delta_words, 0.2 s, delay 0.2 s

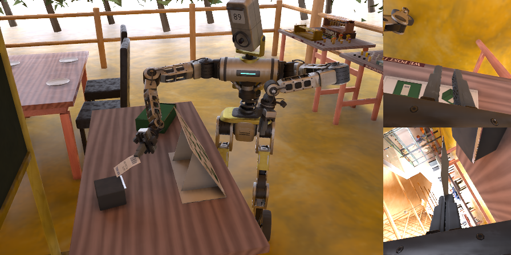R -241 731 1199, -31 20 -93, 27 96 11, 0. L 309 703 1351, -14 99 -2, 16 0 -99, 19. Base. Camera 906, -1 45 89, 100 2 0

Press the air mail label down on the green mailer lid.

R right 1 up 6 L right 0
